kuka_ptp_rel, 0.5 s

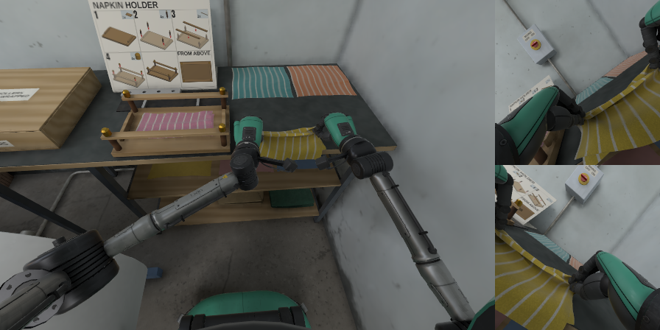R joints 6 27 -3 107 17 -23 10, 598 -266 40, 66 7 -75, 74 9 66, 0, tips 16 39 125, 25 46 124, 4 47 126, -10 43 56, -22 42 51. L joints 42 14 -64 92 -36 -57 76, 594 -66 41, 65 -11 -75, -75 9 -66, 0, tips 13 -42 126, 23 -52 126, 3 -52 126, -10 -43 56, -22 -42 51. Torso joints 225. Base. Head -4 44. Camera 144 -6 468, 61 -5 -79, -7 -100 1

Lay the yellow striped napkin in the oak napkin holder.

R: PTP_REL {A1 3.31, A2 -0.23, A3 -1.71, A4 -3.95, A5 0.24, A6 0.42, A7 -0.24}
R: GRIP(0.1)
L: PTP_REL {A1 1.07, A2 -1.23, A3 0.64, A4 -3.89, A5 0.72, A6 2.28, A7 0.37}
L: GRIP(0.1)
